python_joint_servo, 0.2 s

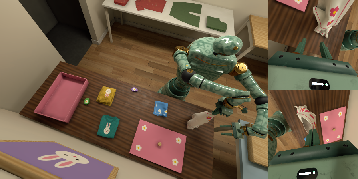R joints 117 -7 -76 60 138 -132 28, 522 71 370, 20 0 -98, 98 -2 20, 2. L joints 78 55 -63 84 135 -94 -31, 555 265 173, 7 -57 -82, -99 -11 0, 48. Torso joints 296. Base. Camera 883 -427 1124, -42 -9 -90, -31 95 5
right.servo_j([2.042, -0.117, -1.323, 1.056, 2.402, -2.310, 0.481])
right.gripper.move(0.002)
left.servo_j([1.356, 0.952, -1.104, 1.462, 2.350, -1.644, -0.539])
left.gripper.move(0.048)
torso.move(0.296)
base.move(0.000, 0.000, 0.000)

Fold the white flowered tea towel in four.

left.servo_j([1.320, 1.033, -1.118, 1.644, 2.198, -1.503, -0.384])
